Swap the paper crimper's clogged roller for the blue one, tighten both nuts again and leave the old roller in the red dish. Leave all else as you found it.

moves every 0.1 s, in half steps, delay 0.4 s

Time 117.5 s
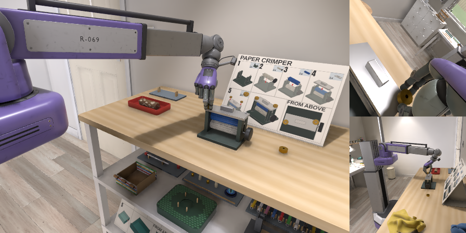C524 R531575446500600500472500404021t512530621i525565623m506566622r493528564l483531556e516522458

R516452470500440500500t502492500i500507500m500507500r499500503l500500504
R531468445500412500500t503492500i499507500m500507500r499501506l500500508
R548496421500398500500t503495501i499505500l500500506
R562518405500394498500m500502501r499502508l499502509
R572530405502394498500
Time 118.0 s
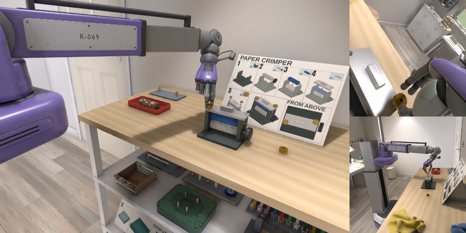C524 R532569445499600500485500401027t511527621i525568623m506569622r493528565l483531557e514519457

R577532415502394498500t501500500i500501500r500502504
R585532428501394496500r500501502
R593534439501394496500l500500502
R600532450501394496500
R606532461501394496500
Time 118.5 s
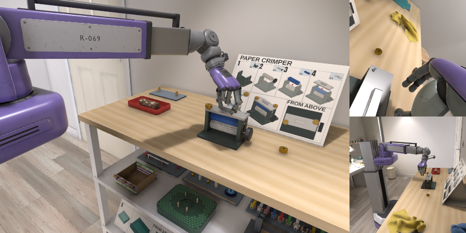C524 R546571425498600500566501425040t514520622i524574623m506575623r491530576l482532568e505518433

R614532474501394496500
R619534484502394498500
R612540491504396497500
R592546495506402497500
R556548498506420497500
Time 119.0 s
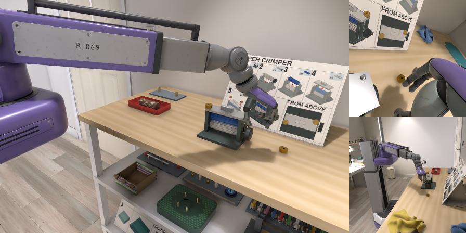C524 R569580413498600499600502506040t515520622i524575623m506575623r491531578l481532570e516525403

R526542498504442497500
R508526499502468500500
hold
hold
hold
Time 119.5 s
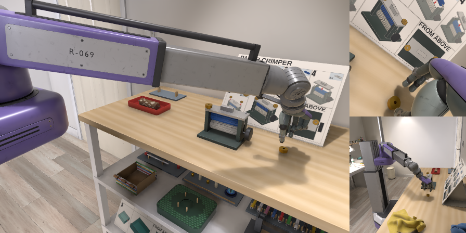C524 R591591412500600499565501576040t515520622i524575623m506575623r491531578l481532570e549534386

R498520502t500502500i500499500m501497499
R498538502t500501500i500501500m500499499
R498544502t501507499i500497500m500496499r500500499l501500500
R498534500t500501500i500499500m500499500r500500501l501500501
R498518500i500501500m500501500r500500501
